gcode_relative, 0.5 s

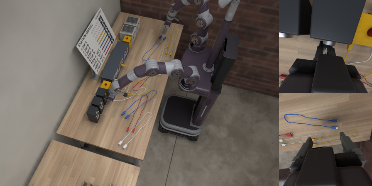R 350 -311 185, 22 0 -98, 0 -100 0, 94. L 596 414 60, 34 0 -94, -1 -100 0, 17. Base. Camera 133 1183 1551, 15 -50 -85, -96 -29 0

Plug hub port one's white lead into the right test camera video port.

T1 G91 G1 X-0.8 Y-0.1 Z0.2
T2 G91 G1 X11.0 Y-0.1 Z-0.2 A-0.3 B-0.7 C0.0 S0.0
